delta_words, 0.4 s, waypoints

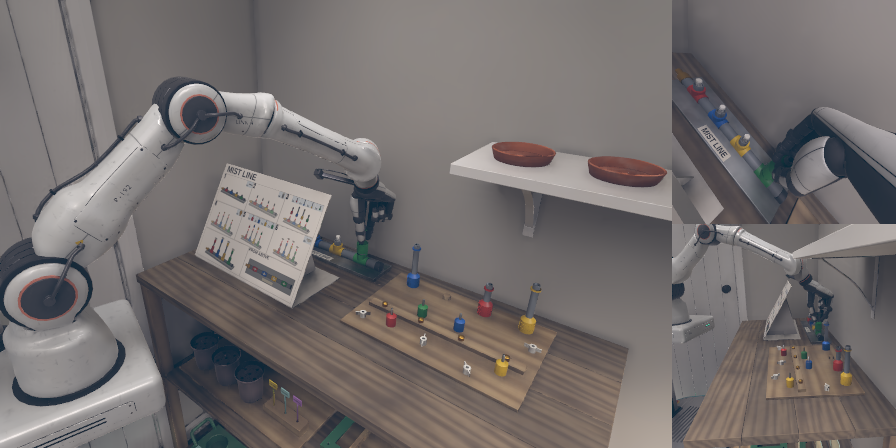R 86 526 1091, -1 100 0, 34 0 94, 6, tips 21 51 177, 34 77 178, 9 78 178, -14 57 85, -30 58 77. Base. Camera 639, 1 41 91, 100 -2 0

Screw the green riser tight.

R down 1 cw 21 close 6t502516495i498493497m499491496r499502494l500501496 B500500500
